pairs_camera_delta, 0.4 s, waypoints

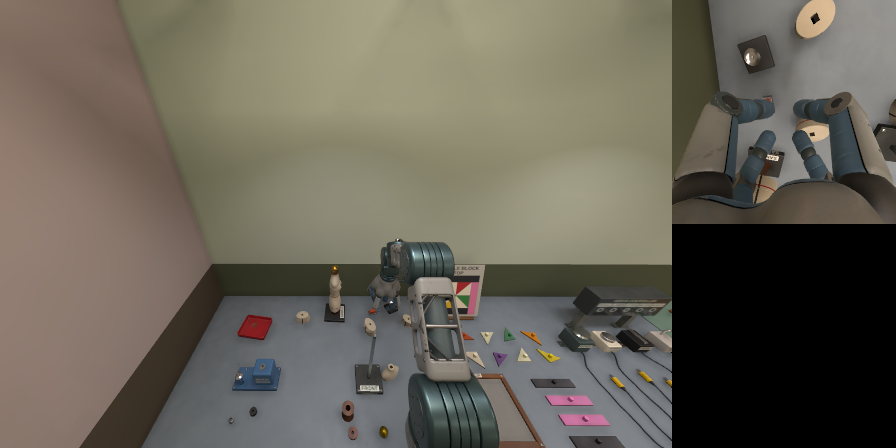R 191 331 934, -2 83 56, -61 43 -66, 38, tips 0 -29 157, 28 0 157, 0 29 158, -29 0 157. Base. Camera 869, 0 -86 -51

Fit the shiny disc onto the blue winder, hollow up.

position x=+63 y=-3 z=+67 rotation rx=-3.3 ry=+6.5 rz=+2.5 thumb thumb_x=+0 thumb_y=+0 thumb_z=+0 index index_x=+0 index_y=+0 index_z=+0 middle middle_x=+0 middle_y=+0 middle_z=+0 ring ring_x=+0 ring_y=+0 ring_z=+0 | base forward=+0 left=+0 turn_left=+0.0
